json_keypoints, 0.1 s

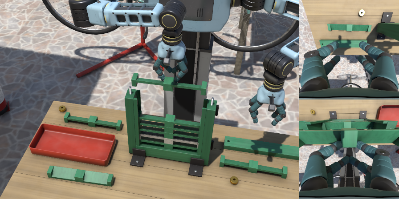R 410 0 1141, 0 0 -100, -1 -100 0, 25, tips 19 -20 130, 19 21 131, -19 5 125, -19 -5 125. L 415 321 1010, 4 0 -100, -1 -100 0, 42, tips 19 29 131, 19 -29 131, -19 -29 131, -19 29 131. Base. Camera 1393 150 1987, -70 -16 -69, -21 98 -2
{"right": {"points": [409.7, 0.3, 1261.5, 409.9, 22.7, 1141.5, 409.5, -22.6, 1141.5], "thumb": [19.0, -20.4, 130.0], "index": [18.6, 21.1, 130.9], "middle": [-18.6, 5.0, 125.1], "ring": [-18.6, -5.5, 125.5]}, "left": {"points": [410.2, 320.3, 1129.6, 414.7, 289.9, 1009.6, 415.6, 351.6, 1009.8], "thumb": [19.0, 28.9, 131.0], "index": [18.6, -29.1, 130.6], "middle": [-18.6, -29.1, 130.8], "ring": [-18.6, 29.0, 130.7]}, "base": [0.0, 0.0, 0.000]}

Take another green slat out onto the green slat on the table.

{"right": {"points": [390.8, -61.7, 1261.6, 391.0, -46.6, 1141.6, 390.7, -77.2, 1141.6], "thumb": [18.1, 2.1, 120.1], "index": [18.6, -14.9, 112.1], "middle": [-18.6, -10.8, 115.1], "ring": [-18.6, 11.4, 115.5]}, "left": {"points": [409.5, 310.2, 1182.3, 413.8, 280.1, 1062.2, 414.7, 341.4, 1062.6], "index": [18.6, -28.7, 130.6], "middle": [-18.6, -29.2, 130.7], "ring": [-18.6, 29.1, 130.6]}, "base": [0.0, 0.1, 0.000]}
